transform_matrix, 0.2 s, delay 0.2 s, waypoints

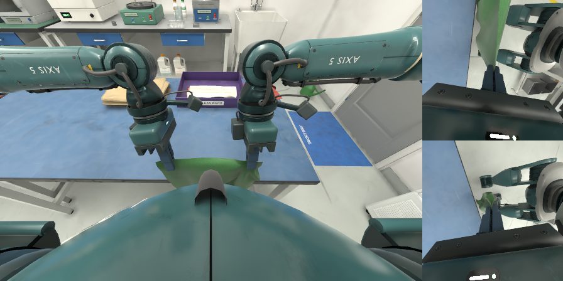R 272 -96 173, -32 -9 -94, -95 0 32, 3. L 270 97 171, -32 -12 -94, -95 1 32, 2. Base. Head 0 52. Camera 105 0 469, 62 0 -78, 0 -100 0
right matrix: 0.026 -0.947 -0.319 0.272 -0.996 0.002 -0.087 -0.096 0.083 0.320 -0.944 0.173; gripper: 0.003
left matrix: 0.034 -0.948 -0.315 0.270 -0.992 0.005 -0.124 0.097 0.119 0.317 -0.941 0.171; gripper: 0.002
base: 0.000 0.000 0.000
head: -0.001 0.900

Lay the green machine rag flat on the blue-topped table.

right matrix: 0.026 -0.956 -0.292 0.281 -0.996 0.000 -0.087 -0.097 0.083 0.293 -0.953 0.137; gripper: 0.000
left matrix: 0.029 -0.960 -0.278 0.279 -0.992 0.006 -0.123 0.097 0.120 0.279 -0.953 0.135; gripper: 0.000
head: -0.004 0.899
